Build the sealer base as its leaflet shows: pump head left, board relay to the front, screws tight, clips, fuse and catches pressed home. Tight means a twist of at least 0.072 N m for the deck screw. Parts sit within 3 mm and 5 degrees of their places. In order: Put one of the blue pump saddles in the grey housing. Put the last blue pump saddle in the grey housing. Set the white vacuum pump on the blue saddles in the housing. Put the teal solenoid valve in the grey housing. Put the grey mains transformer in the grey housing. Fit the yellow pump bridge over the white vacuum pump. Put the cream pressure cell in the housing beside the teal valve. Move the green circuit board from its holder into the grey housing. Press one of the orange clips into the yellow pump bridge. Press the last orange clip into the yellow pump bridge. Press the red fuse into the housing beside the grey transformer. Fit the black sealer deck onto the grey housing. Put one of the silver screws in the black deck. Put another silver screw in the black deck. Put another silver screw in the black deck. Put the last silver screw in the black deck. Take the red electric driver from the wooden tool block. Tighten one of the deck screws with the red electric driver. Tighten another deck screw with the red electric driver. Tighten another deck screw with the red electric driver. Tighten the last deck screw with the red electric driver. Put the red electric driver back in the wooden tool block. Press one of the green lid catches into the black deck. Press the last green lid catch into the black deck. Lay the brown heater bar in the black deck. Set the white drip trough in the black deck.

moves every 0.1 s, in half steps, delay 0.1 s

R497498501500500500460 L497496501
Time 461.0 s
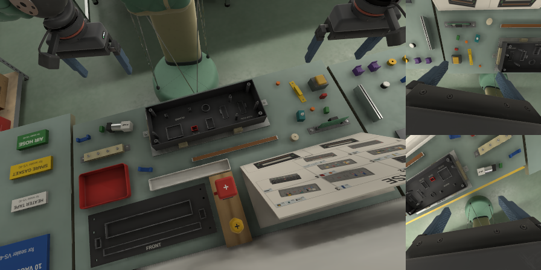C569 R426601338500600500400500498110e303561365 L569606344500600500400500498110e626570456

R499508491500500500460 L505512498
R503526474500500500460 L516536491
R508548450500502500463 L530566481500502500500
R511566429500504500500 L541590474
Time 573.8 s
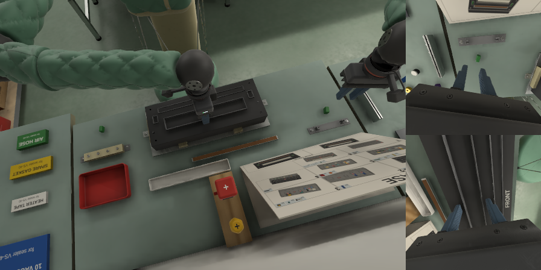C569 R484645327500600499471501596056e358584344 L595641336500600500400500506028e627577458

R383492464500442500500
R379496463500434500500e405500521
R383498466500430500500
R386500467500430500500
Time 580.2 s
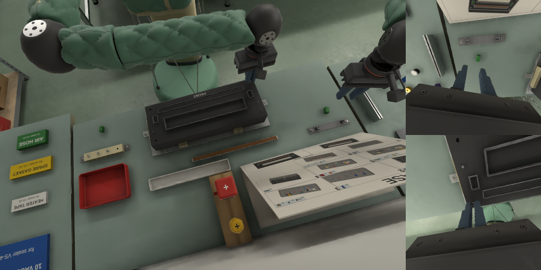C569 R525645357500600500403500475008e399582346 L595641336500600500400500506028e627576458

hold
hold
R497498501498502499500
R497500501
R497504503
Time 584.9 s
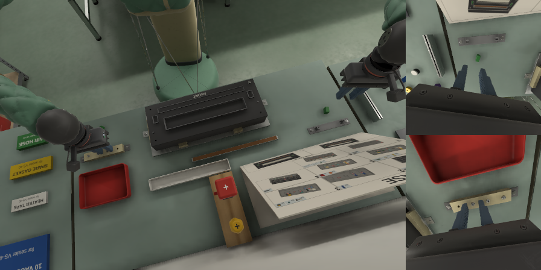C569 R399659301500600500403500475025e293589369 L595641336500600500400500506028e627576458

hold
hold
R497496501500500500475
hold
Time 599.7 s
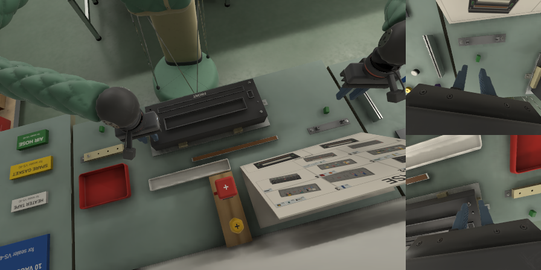C569 R442644306499600500403499475025e324581353 L595642336500600500400500507028e627576458

R364510483
R362514482e413510545
R366514481e419506547
R368514482e425508547
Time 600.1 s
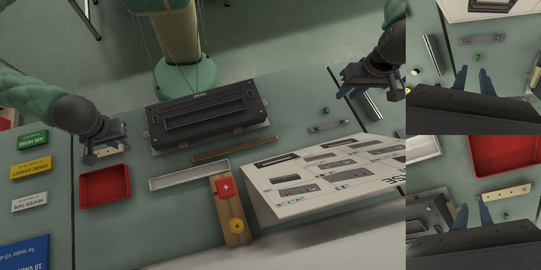C569 R419645303500600500403500475025e304582362 L594641336500600500400500506028e627576458

R372520483
R376528483500500500500
R414542490
R451544495
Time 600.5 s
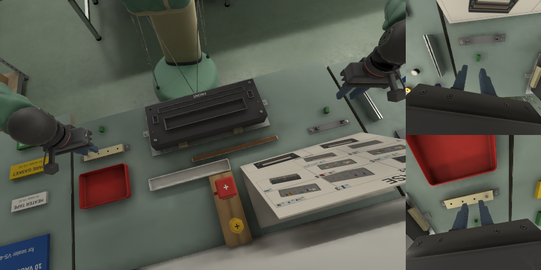C569 R389651298500600500403500475025e287584374 L595641336500600500400500506028e627576458

R484530498
R496508501
hold
hold
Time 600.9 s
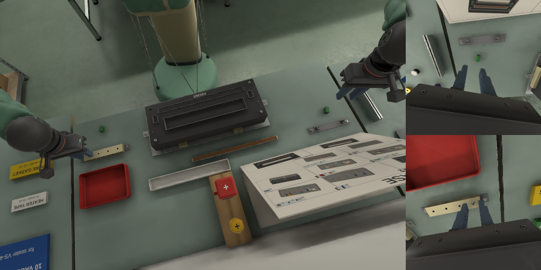C569 R382657297500600501403500475025e284588376 L595642336500600500400500506028e627576458

R497506501498500499500
R497516501
R497514501
hold
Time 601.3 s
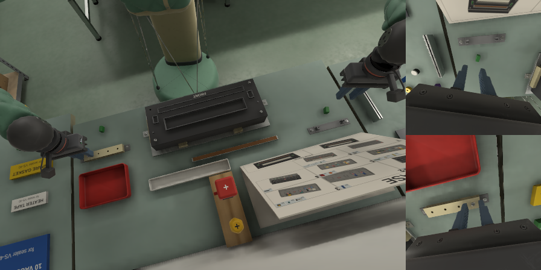C569 R382659297500600500403500475025e284588376 L595641336500600500400500507028e627576458

hold
hold
R497496501500500500475
hold
R499498502
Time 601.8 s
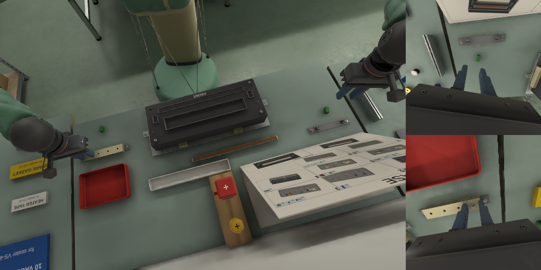C569 R382660297500600500403500475025e284589376 L595641336500600500400500506028e627576458

hold
hold
hold
R497488501
R497468501
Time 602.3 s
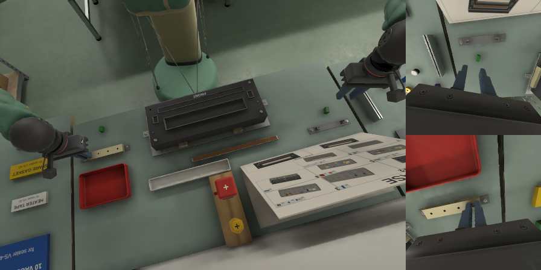C569 R382660297500600500403500475008e284589376 L595641336500600500400500506028e627576458

R514448514e510478491
R543432533e519474483
R575434553e530474475
R593450566e542482466
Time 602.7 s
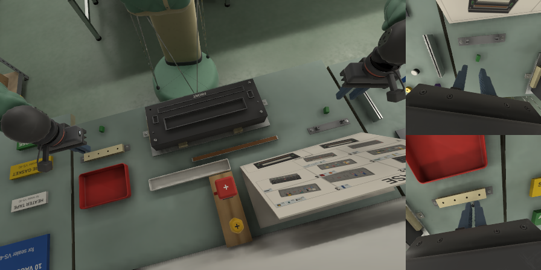C569 R388649301500600499403500475008e285584376 L595641336500600500400500506028e627576458

R604466572e550490461
R607476575e558494457
R611480576e563496455
R607480575501500498500e569496455 Le497500484
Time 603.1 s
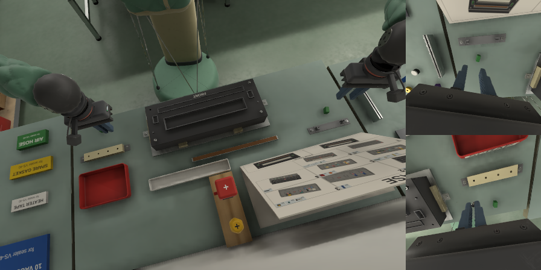C569 R411642316499600499403499475008e294580369 L595642336500600500400500506028e627576458

R607482575e574494454
R605488574
R583496558
R551516540
